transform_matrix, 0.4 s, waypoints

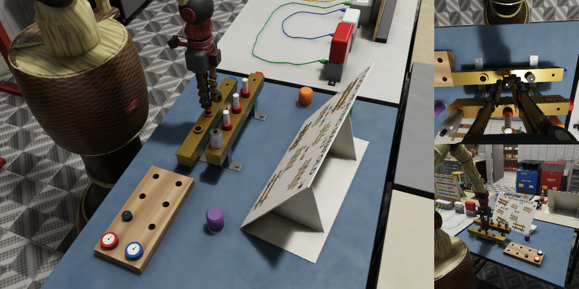R 464 63 131, -1 0 -100, -17 98 0, 22. Base. Camera 1002 -612 859, -42 54 -73, 84 54 -8
matrix: -0.985 -0.174 -0.006 0.464 -0.174 0.985 0.001 0.063 0.005 0.002 -1.000 0.131; gripper: 0.022
base: 0.000 0.000 0.000

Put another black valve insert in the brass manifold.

matrix: -0.985 -0.173 -0.006 0.464 -0.174 0.985 0.001 0.060 0.006 0.002 -1.000 0.130; gripper: 0.001
